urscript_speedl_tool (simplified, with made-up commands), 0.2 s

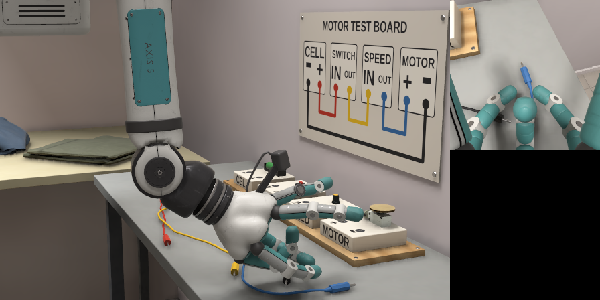R 118 337 890, 83 55 8, -38 67 -64, 93, tips 0 -124 124, 111 -36 129, 11 15 146, 13 -17 93, -18 -6 146. Base. Camera 383, 0 20 98, 100 1 0

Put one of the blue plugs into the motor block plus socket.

speedl(in_tool([0.017, -0.006, 0.049, 0.16, -0.21, -0.16]), a=5)
rq_move(105)
set_thumb([0.000, 0.000, 0.000])
set_index([0.000, 0.000, 0.000])
set_middle([0.000, 0.000, 0.000])
set_ring([0.000, 0.000, 0.000])
set_little([0.000, 0.000, 0.000])
set_base([0.000, 0.000, 0.00])
